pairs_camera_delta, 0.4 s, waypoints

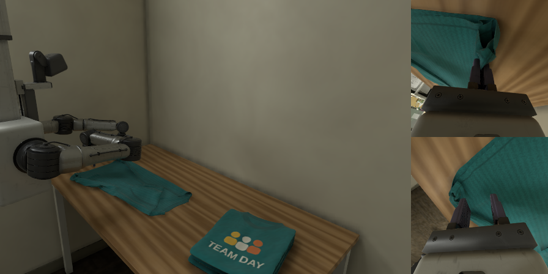R -643 146 1535, -23 84 49, 87 -4 49, 42. L -519 112 1725, -3 100 3, 74 0 68, 3. Base. Camera 690, 3 -96 -29

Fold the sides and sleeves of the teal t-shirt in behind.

R: position x=-9 y=+7 z=-5 rotation rx=+3.4 ry=-14.4 rz=-6.8 grip=-4 | L: position x=-16 y=+28 z=-7 rotation rx=+0.2 ry=-2.6 rz=+7.3 grip=+1
